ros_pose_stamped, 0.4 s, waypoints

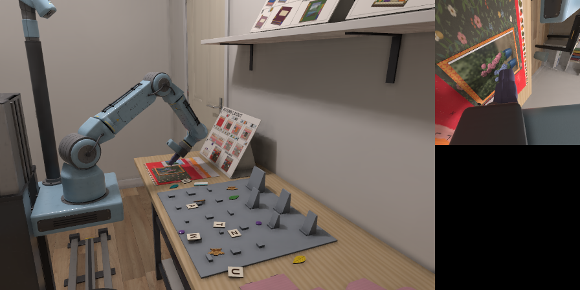R 442 220 46, -71 0 -71, -71 1 71, 0. Base. Camera 114 -1167 541, 37 89 -28, 93 -38 0
pose: {position: {x: 0.4418, y: 0.2203, z: 0.0458}, orientation: {x: 0.651, y: -0.655, z: -0.271, w: 0.272}}
gripper: {position: 0.0000}
base: {forward: 0.0000, left: 0.0000, turn_left: 0.000}

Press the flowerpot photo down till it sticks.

pose: {position: {x: 0.4320, y: 0.2201, z: 0.0223}, orientation: {x: 0.651, y: -0.655, z: -0.271, w: 0.272}}
